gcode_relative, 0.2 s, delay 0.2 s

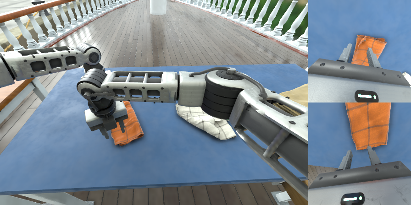R 370 151 869, 1 -1 -100, 46 -89 2, 46. L 541 235 868, 4 0 -100, 47 -88 2, 46. Base. Head 2 45. Camera 121 3 1272, 71 3 -71, 4 -100 0

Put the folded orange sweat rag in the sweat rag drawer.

T1 G91 G1 X0.6 Y0.7 Z-17.1
T2 G91 G1 X0.5 Y0.2 Z-17.2 A-0.3 B-0.1 C0.0 S46.2
